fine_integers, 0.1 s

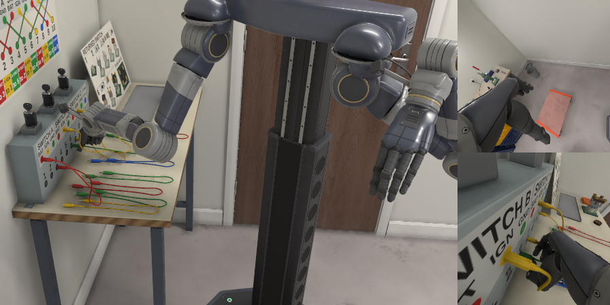R 165 -670 43, 23 -35 -91, -84 -54 0, 3, tips 17 34 106, 18 60 107, 6 44 71, -10 40 63, -21 39 57. L 266 367 406, 0 0 -100, -100 0 0, 96, tips 15 12 123, 21 -106 124, 4 -106 125, -13 -107 122, -28 -104 102. Base. Camera 1074 550 885, -72 -48 -50, -58 81 5
16518,-66978,4283,25350,-13800,5515,306,1742,3373,10612,1833,5998,10737,611,4360,7064,-968,4036,6325,-2123,3866,5710,26560,36723,40558,22196,-22197,-7,9600,1502,1200,12308,2110,-10567,12423,399,-10621,12530,-1255,-10690,12154,-2816,-10437,10222,0,0,0

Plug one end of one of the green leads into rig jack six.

16513,-67005,4242,25355,-13804,5502,731,1764,3049,10659,1774,6235,10794,660,4405,7456,-970,4044,6572,-2084,3932,5942,26565,36707,40558,22200,-22208,-1,9600,1502,1201,12308,2111,-10567,12423,399,-10621,12530,-1255,-10690,12154,-2816,-10437,10222,6,-7,0
